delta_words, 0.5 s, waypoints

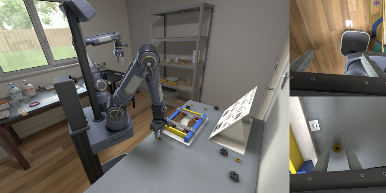R 56 619 658, 0 100 0, -71 0 -70, 38. L -240 239 1217, 0 100 0, 52 0 -86, 110. Base. Camera 653, -3 44 90, 100 6 0

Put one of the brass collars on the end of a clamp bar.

R right 2 down 18 tipaway 0 close 38 L near 1 B499499500
